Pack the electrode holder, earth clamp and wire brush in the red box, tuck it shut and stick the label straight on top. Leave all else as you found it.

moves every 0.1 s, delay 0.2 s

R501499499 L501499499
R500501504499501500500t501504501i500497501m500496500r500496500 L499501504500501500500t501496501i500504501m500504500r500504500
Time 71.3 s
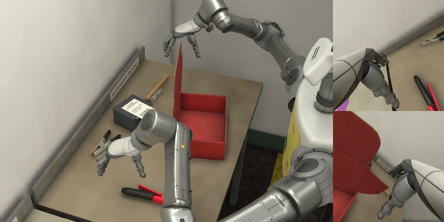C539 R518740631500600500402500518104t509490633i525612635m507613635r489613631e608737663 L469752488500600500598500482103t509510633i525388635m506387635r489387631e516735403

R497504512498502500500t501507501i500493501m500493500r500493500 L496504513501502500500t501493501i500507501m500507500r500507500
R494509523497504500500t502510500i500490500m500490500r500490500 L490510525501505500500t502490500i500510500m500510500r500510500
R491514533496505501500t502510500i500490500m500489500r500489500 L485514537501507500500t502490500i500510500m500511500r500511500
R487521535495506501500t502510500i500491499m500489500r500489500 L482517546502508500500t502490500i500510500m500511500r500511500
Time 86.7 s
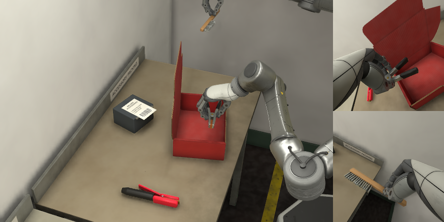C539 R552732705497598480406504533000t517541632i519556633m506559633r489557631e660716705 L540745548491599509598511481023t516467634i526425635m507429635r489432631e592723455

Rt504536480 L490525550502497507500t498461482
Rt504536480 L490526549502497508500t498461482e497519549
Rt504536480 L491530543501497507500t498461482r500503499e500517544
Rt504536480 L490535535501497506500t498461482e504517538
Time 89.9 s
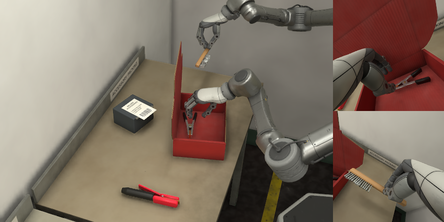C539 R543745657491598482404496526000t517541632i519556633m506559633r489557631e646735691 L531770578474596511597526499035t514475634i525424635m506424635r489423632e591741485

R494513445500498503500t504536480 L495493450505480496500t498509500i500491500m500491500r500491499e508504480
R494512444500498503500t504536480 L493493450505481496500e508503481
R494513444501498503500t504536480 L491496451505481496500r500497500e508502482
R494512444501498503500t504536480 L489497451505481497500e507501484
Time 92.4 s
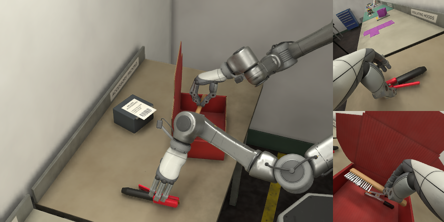C539 R533763585480597485403483519000t517541633i519556633m506559633r489557631e622754649 L495778495476596513529495596057t513486634i525413635m506413635r489412631e594740473

R501499501t504536480
Rt504536480
Rt504536480
R501503500501500501500t504536480 L501501501
R501512501t504536480 L501508501
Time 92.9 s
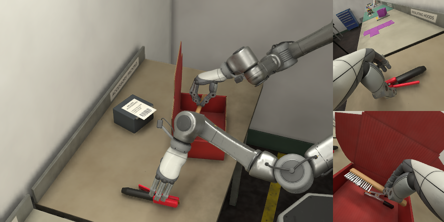C539 R533764585480597485403483519000t517541633i519556633m506559633r489557631e622754650 L495778495476596513529495596057t513486634i525413635m506413635r489412631e594740473

R500525502500499502500t504536480 L501516500
R499538503500498503500t504536480e516511504 L501521500
R499542503501498504500t504536480e517512503 L501522501
R500538503t504536480e514511500 L501520501
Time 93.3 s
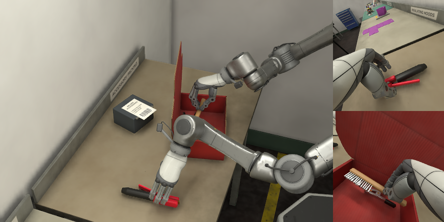C539 R533771585478597486403481518000t517541633i519556633m506559633r489557631e625756650 L495783495477596513529494596057t513486634i525413635m506413635r489412631e594741474

R500530502t504536480e510509498 L502514500t501496500i500503500m500503500r500503500
R500523501500500501500t504536480e507506497 L502506500t501494500i500505500m500505500r500505500
R500516500t504533483i502485493m500493496r500497498 Li500505500m500505500
R501508500t501519492i503494497m501499499r500503500 L501499500t501496500i500505500m500505500r500505500
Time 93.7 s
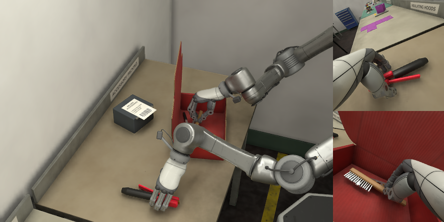C539 R532785586476596486404478516000t517541632i519556633m506559633r489557631e631761651 L495791496477596513529495596056t513485634i525413635m506413635r489412631e595743475

Rt499497501i505509503m501505500r500509501 Lt500497500i500505500m500505500r500505500
Rt498488502i506514503m501509501r500508501 Lt500497500m500505500r500505500
Rt498487503i503512503m500509502r500507501 Lt500497500i500504500m500505500r500505500
Rt498489502r499510501 Lt500497500i500504500m500505500r500505500
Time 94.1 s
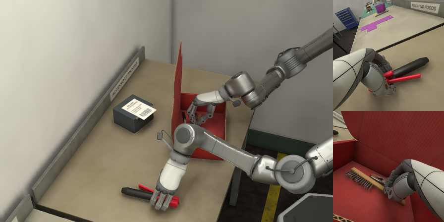C539 R532789586475596487404477516000t518544632i523559633m506562634r489560630e632762650 L495791495476596513529495596042t514479634i525420635m506421635r489419631e596743475

Rt499496501m500505502r499510501 Lt500497500i500504500m500505500r500505500
Rt500499500r499509501 Lt500497500i500504500m500505500r500505500
Rm500504501r500508501 Lt501497500i500504500m500505499r500505500
Rr500507502 Lt501497500i500504500m500506499r500505500
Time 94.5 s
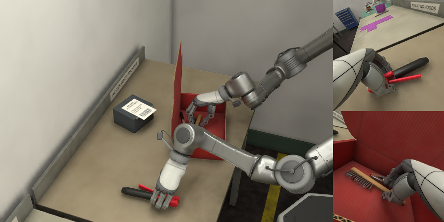C539 R532789586475596487404477516021t515532634i525569635m506569635r488568630e632762650 L495791495476596513529495596033t514476634i525425635m506426636r489426631e596743475

Lt500501500i500504500m500501500r500505500
Rm500501501 Li500504500r500505500
R500496501r500505502 Lt500494499i500502499m500502499
R500489501 Lt502475494i499510497m500507498
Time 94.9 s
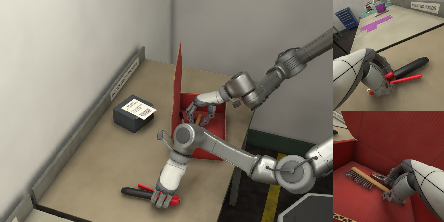C539 R532789586475596487404477516022t516532634i525569636m506571635r489571630e632762650 L495791495476596513529495596030t514476634i525429635m506430635r489431631e596743475

R501477500m500499500 Lt505460485i498518493m500511495r500505498
R503463500m500498499r500498500 Lt505456481i497523491m500512495r500507498
R505456505498499499500m500498499r500495499e487485511 Lt505458482
R505457517496497498500r500495499 Lt505458482i497524491m499514495
